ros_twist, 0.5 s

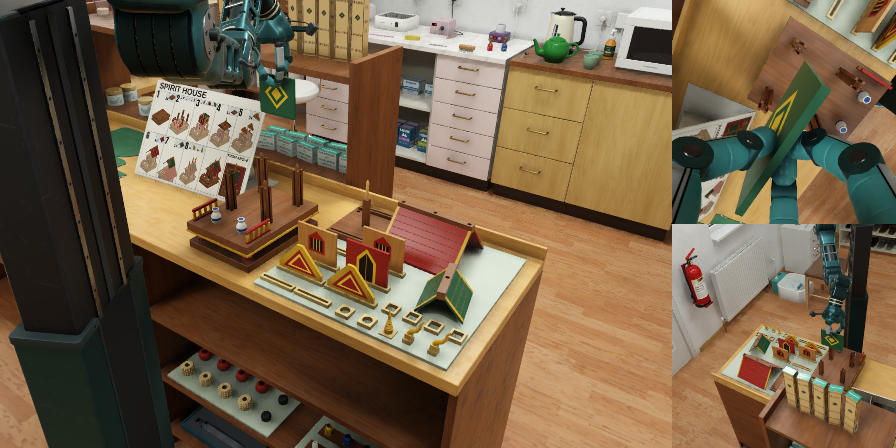R 83 618 1239, 2 -1 -100, -48 -87 -1, 2, tips 0 -14 152, 6 3 151, -6 3 152. Base. Camera 368 -715 1627, -9 86 -50, 99 11 2

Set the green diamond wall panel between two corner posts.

twist: {linear: {x: 0.000, y: 0.000, z: -0.104}, angular: {x: 0.00, y: 0.00, z: 0.00}}
gripper: {position: 0.000}
thumb: {thumb_x: 0.000, thumb_y: 0.000, thumb_z: 0.000}
index: {index_x: 0.000, index_y: 0.000, index_z: 0.000}
middle: {middle_x: 0.000, middle_y: 0.000, middle_z: 0.000}
cmd_vel: {linear: {x: 0.000, y: 0.000}, angular: {z: 0.000}}
